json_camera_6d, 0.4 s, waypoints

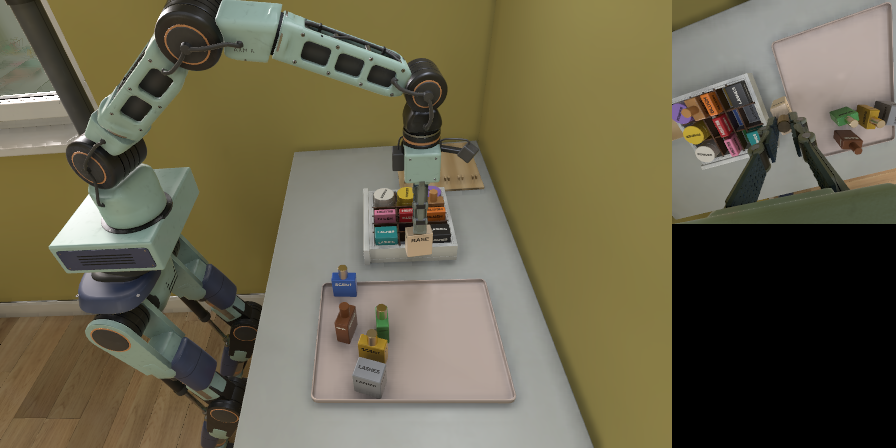R 166 -9 885, 10 75 65, -8 66 -75, 19. Base. Camera 1589, -10 -75 -65
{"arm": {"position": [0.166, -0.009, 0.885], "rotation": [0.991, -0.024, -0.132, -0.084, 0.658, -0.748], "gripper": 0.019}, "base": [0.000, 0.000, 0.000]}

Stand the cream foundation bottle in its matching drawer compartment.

{"arm": {"position": [0.168, -0.127, 0.987], "rotation": [0.981, 0.037, -0.190, -0.167, 0.659, -0.734], "gripper": 0.015}, "base": [0.000, 0.000, 0.000]}
